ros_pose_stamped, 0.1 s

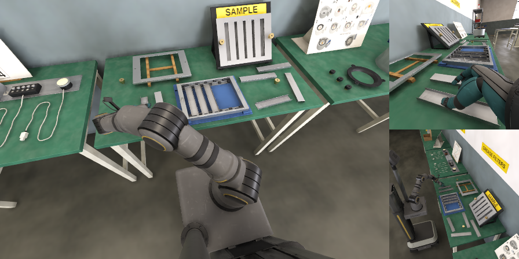R 496 285 51, 76 1 -65, 1 -100 0, 24, tips 13 14 104, 12 64 105, 6 36 62. Base. Camera 5 145 601, 49 -11 -86, -22 -98 0
pose: {position: {x: 0.4957, y: 0.2850, z: 0.0514}, orientation: {x: -0.907, y: -0.005, z: -0.420, w: 0.000}}
gripper: {position: 0.0238}
thumb: {thumb_x: 0.0129, thumb_y: 0.0137, thumb_z: 0.1045}
index: {index_x: 0.0123, index_y: 0.0640, index_z: 0.1054}
middle: {middle_x: 0.0055, middle_y: 0.0362, middle_z: 0.0622}
base: {forward: 0.0000, left: 0.0000, turn_left: 0.000}

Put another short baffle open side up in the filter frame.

pose: {position: {x: 0.4954, y: 0.2861, z: 0.0330}, orientation: {x: -0.906, y: -0.014, z: -0.424, w: 0.002}}
gripper: {position: 0.0295}
thumb: {thumb_x: 0.0129, thumb_y: 0.0098, thumb_z: 0.1045}
index: {index_x: 0.0124, index_y: 0.0689, index_z: 0.1054}
middle: {middle_x: 0.0055, middle_y: 0.0367, middle_z: 0.0618}
